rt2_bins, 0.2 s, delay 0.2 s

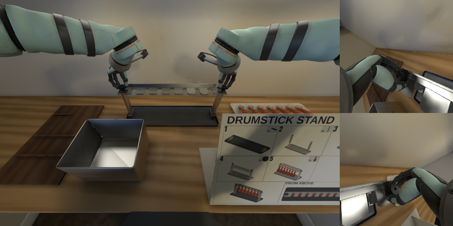R 563 -224 1068, 0 0 -100, 58 -82 0, 29, tips 12 18 104, 21 60 105, 5 60 105. L 567 202 1069, -1 -1 -100, -44 -90 1, 30, tips 13 -18 104, 20 -60 106, 6 -60 105. Base. Head 0 38. Camera 161 0 1342, 68 0 -73, 0 -100 0

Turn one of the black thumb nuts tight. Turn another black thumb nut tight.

0 127 128 128 129 128 193 163 128 130 128 128 126 128 128 126 128 128 128 128 129 128 193 163 128 126 128 128 130 128 128 130 128 128 128 128 128 128
